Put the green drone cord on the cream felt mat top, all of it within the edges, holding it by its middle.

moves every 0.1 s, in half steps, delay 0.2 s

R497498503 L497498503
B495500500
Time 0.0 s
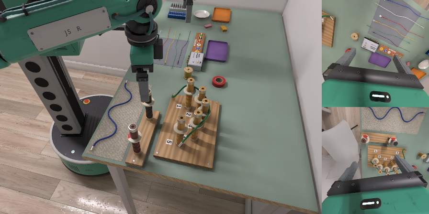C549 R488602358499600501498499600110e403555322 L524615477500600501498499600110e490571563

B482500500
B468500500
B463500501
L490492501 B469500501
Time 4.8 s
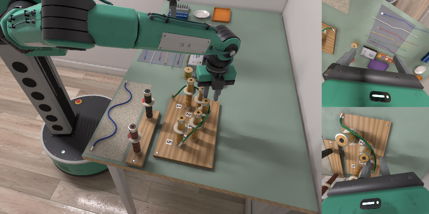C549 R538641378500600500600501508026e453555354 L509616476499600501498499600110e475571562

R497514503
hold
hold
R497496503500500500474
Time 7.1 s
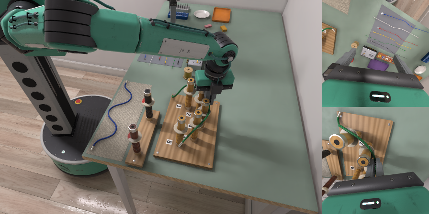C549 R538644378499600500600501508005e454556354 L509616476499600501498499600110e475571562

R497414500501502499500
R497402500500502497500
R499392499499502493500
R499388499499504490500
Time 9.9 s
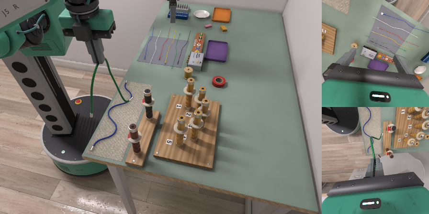C549 R457595369501600500599499487005e380559320 L508615476499600501498499600110e475571562

R493552504
R494534503
R496518504
hold
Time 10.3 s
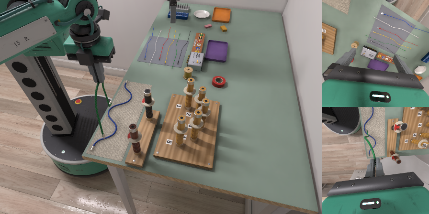C549 R454610370500600500599500487005e378568317 L509616476499600501498499600110e475571562

hold
hold
hold
hold
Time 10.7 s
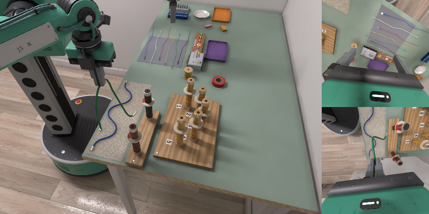C549 R454613370500600500599500487005e378569316 L509615476499600501498499600110e475571562

hold
hold
hold
hold
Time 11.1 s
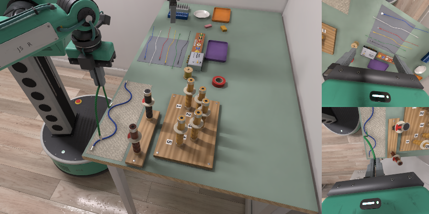C549 R454613370500600500599500487005e378569316 L509615476499600501498499600110e475571562

hold
hold
hold
hold
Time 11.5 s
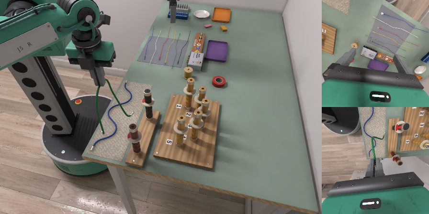C549 R454613370500600500599500487005e378569316 L509615476499600501498499600110e475571562

hold
hold
hold
hold
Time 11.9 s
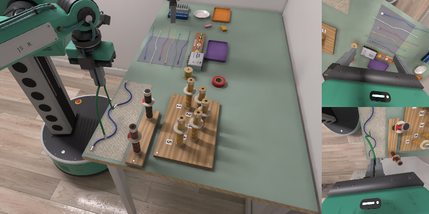C549 R454613370500600500599500487005e378569316 L509615476499600501498499600110e475571562

hold
hold
hold
hold
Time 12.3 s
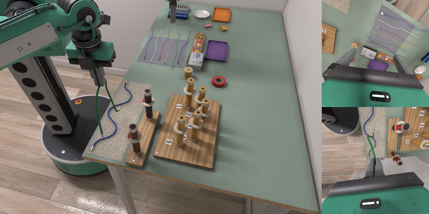C549 R454613370500600500599500487005e378569316 L509615476499600501498499600110e475571562

hold
hold
hold
hold
